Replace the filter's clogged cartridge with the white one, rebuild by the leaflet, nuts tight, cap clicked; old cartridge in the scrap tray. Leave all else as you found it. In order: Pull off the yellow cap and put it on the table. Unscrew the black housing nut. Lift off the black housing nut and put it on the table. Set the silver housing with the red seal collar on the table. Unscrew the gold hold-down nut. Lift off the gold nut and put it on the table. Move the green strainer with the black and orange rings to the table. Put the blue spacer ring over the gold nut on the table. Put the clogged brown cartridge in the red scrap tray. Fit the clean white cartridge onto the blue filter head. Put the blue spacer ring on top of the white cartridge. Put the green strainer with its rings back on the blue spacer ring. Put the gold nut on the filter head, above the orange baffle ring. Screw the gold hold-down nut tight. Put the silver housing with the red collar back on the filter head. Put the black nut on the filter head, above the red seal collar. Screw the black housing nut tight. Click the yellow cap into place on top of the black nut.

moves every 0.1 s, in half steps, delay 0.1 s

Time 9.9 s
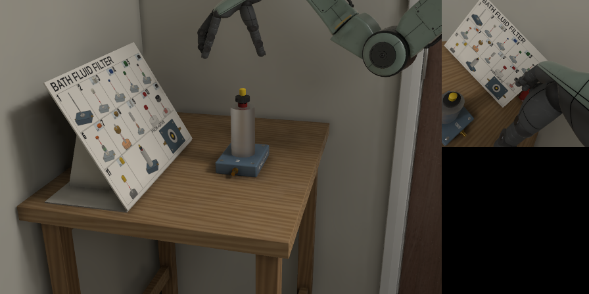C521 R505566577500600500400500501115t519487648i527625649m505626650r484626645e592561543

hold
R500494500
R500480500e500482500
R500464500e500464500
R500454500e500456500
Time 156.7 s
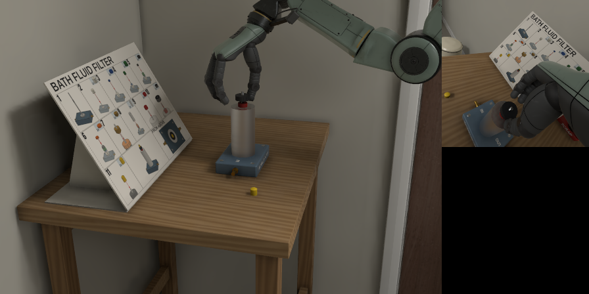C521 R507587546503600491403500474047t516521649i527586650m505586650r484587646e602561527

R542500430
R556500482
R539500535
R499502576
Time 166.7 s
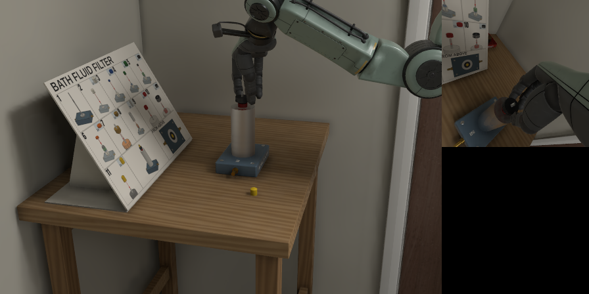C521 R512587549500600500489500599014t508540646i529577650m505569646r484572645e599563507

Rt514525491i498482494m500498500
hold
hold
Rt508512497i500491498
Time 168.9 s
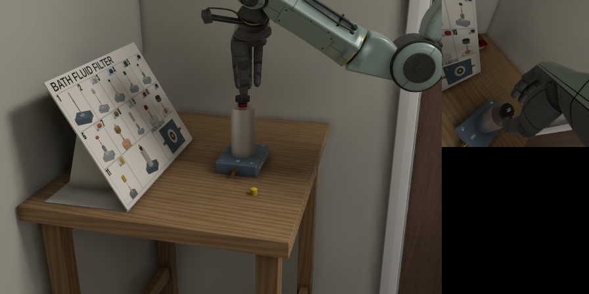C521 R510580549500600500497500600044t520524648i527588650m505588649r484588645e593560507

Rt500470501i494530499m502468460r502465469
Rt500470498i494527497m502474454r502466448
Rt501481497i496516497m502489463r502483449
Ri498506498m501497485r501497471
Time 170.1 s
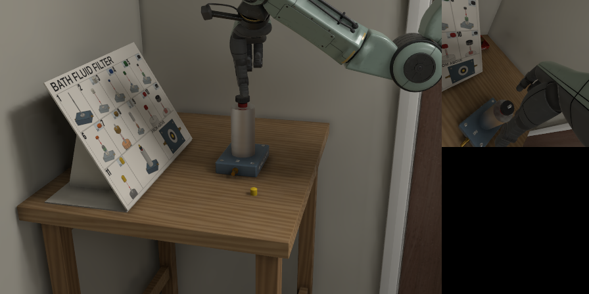C521 R510578544500600500495500600067t520496650i520612650m508552590r486549580e592559506

R472522433500492500500t500505499i500490495
R482530435500492500500t500507500i500490489
R497534443500492500500t500509499i501490484
R517542447499492501500t500509494i502491486
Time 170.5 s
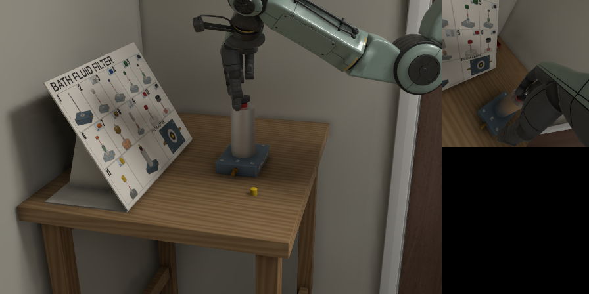C521 R505582530500600501489499599051t520505649i520597645m508552589r486549580e591559500

R530550449499492501500t500510488i502491492
R535558452500494500500t501510483i501491497
R535562458499494499500t502510485i501494499
R529568463499494499500t502510492i501495500
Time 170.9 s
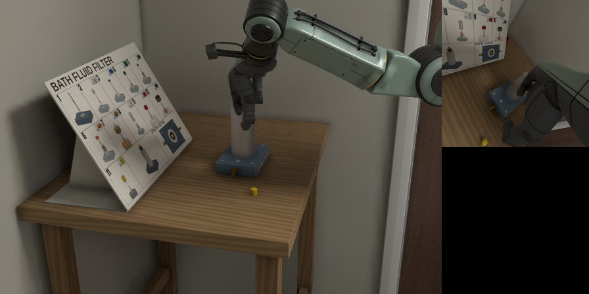C521 R510593518500600501484499599031t521519637i522585631m508552589r486549580e600564496

R520572469499496501500t501510497
R513576475499498501500t500508499i500498500
R510576481500498500500t499497501i500497499r500500499
R505570488500498500500t500495500i500499500
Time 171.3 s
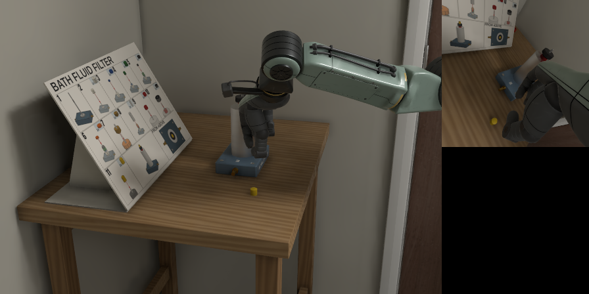C521 R515609511500600500480500598016t522531629i523580631m508552589r486549580e609568494

R502560493t501500500
R500546497t501504499i500501500
R501530499t500505500r500500501
R501512499t500505498i501495498m500500499r500500499
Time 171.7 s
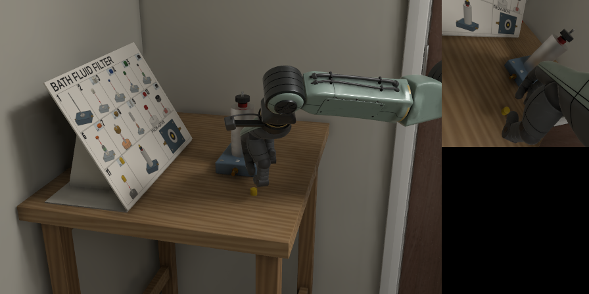C521 R516623509500600500480500598016t523530629i523579631m508552589r486549579e611569494

R500502500t500499500i499500500m500500499r501500500
Rt500500501i500502500m500500501
Rt500500501i500503501m500500501r500500501
R500504500
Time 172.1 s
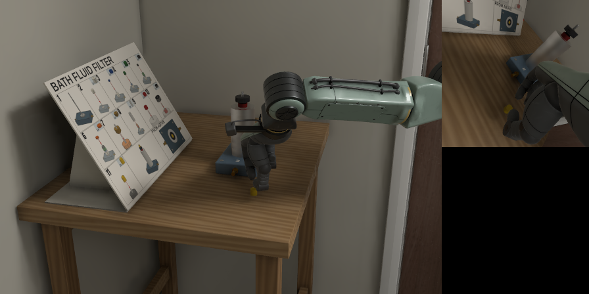C521 R516624509500600500480500598014t522532629i523579630m508552589r487549579e611569494

R500516497
R499526496
R499524499
R500518500t500503500i500498500
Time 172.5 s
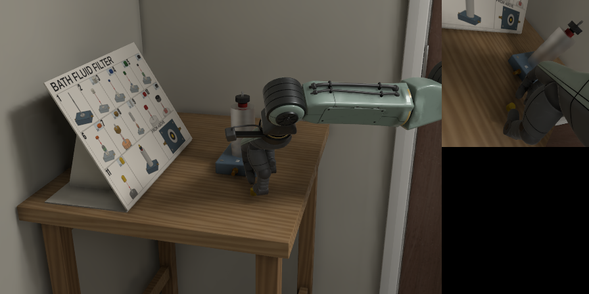C521 R516628509500600500480500598014t523533629i524580630m508552590r487549580e611569494

Rt500505500i500495500
R500504500i500495500
Ri501495500
R500502500i501495500
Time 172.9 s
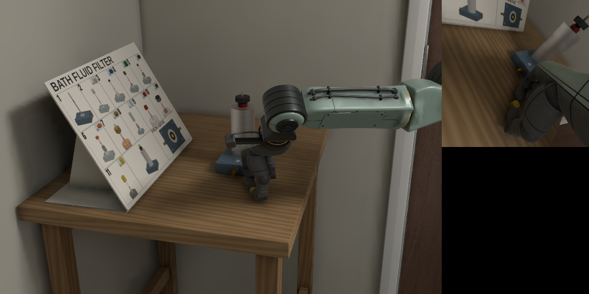C521 R516630509500600500480500598007t523537629i524576631m508552590r487549580e611569494

Rt500501500i501495500
Rt500502500i500495500
Rt500503500i500495501
Rt500502498i500498499m500500499r500500499
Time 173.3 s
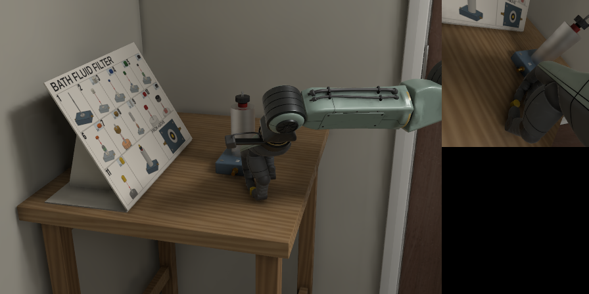C521 R515631509500600500480500598003t523539629i525570630m508552590r487549580e611569494

Rt500507496i501494496m500500497r500500497
Rt501511493i502490493m500500496r500500496
Ri502490494m500500496
Rt502512495i502488495m500500496r500500497
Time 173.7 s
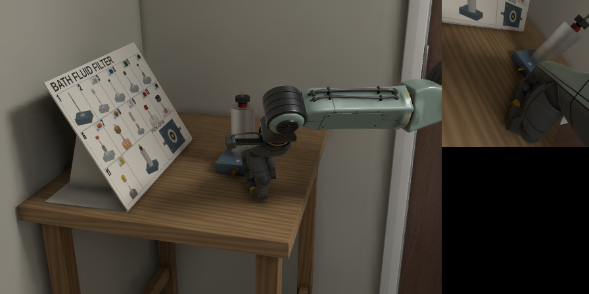C521 R516631508500600500480500598001t522540628i525569629m508552587r487549577e611569494

Rm500500496r500500497
Rm500500496r500500497
Rm500500496r500501497
R500494500
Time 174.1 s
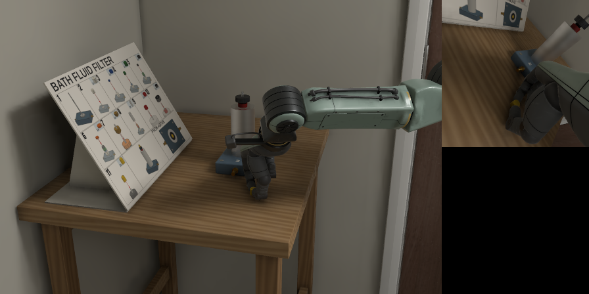C521 R516631509500600500480500598001t522540628i525568630m508552582r487549573e611569494

R501476501500498500500i502489494m500500497r500501497
R500454506500494500500
R498432518500486500500m500501498r500501497
R495418531501478499500
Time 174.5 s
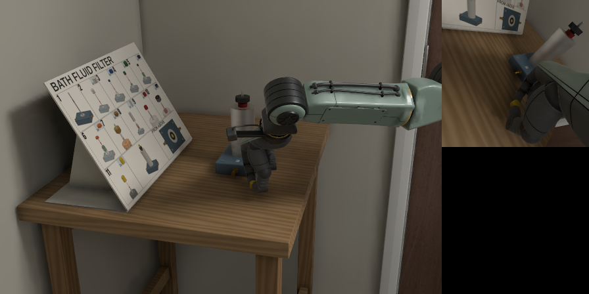C521 R516625509500600500477500597001t522540628i525568630m508552578r487550570e612569494

R495414542503470500500
R494418551503466500500
R494426554503464500500
R493432552503464500500
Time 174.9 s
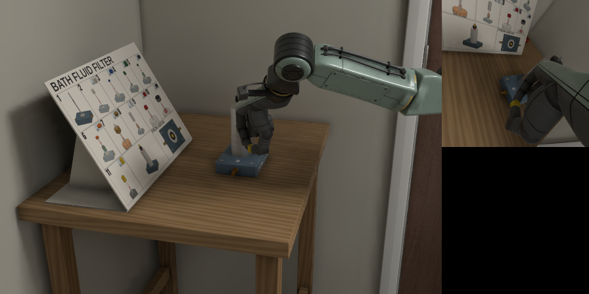C521 R514607518499600501457498590001t522540628i525568630m508553577r487551568e615570498

R494438551504464502500
R494444551504464502500
R496448552501464501500
R493450552503464503500
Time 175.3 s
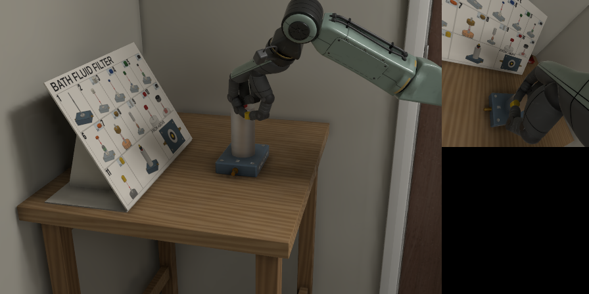C521 R513593529498600504433496575001t522540628i525568630m508553577r487551568e616571502

R493456552503464503500
R493462549501464501500
R493468549501464501500
R495478545503468503500
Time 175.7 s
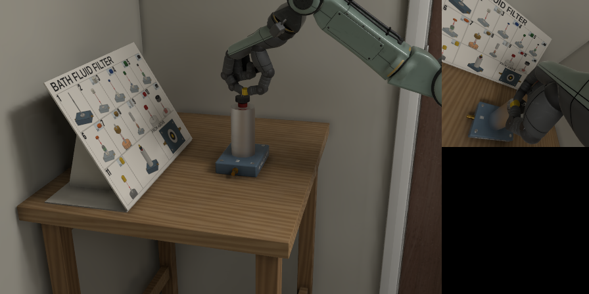C521 R511582541496600504415494553001t522540628i525568630m508553577r487551568e614570508

R497494535501476501500
R497506524501482501500
R498518513500490503500
R500524506
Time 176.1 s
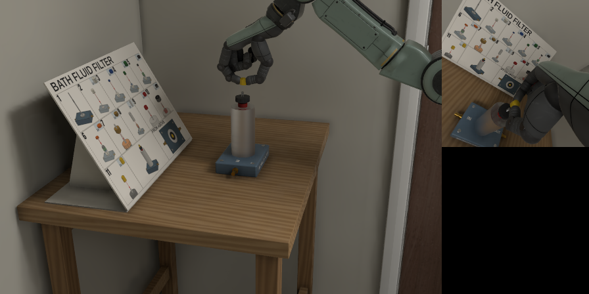C521 R510580549494600504406493534001t522540628i525568630m508553577r487551568e613569514

R501516501500500500500
hold
R500500500
hold
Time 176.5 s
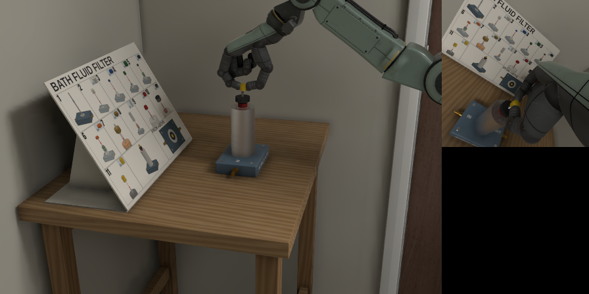C521 R510584550493600504406493533001t522540628i525568630m508553577r487551568e614569513

hold
R499502499
R499504499
R500506500
R500508500
R500510500
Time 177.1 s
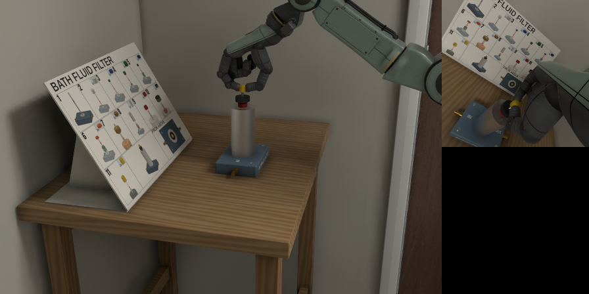C521 R510585549493600504406492533001t522540628i525568630m508553577r487551568e614569513

R500512500
R500514500
R501512499
R501514499
